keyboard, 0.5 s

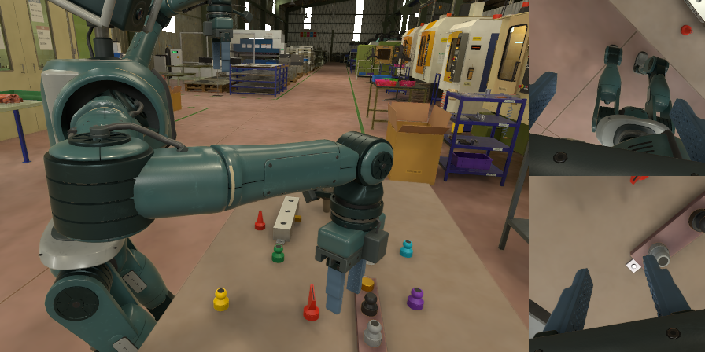R 126 334 428, -1 100 0, 66 1 75, 50. L -122 40 1032, 0 100 0, 31 0 -95, 110. Base. Camera 457, 1 34 94, 100 -2 0

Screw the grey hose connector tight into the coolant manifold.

R> d54 f25 w15 e5
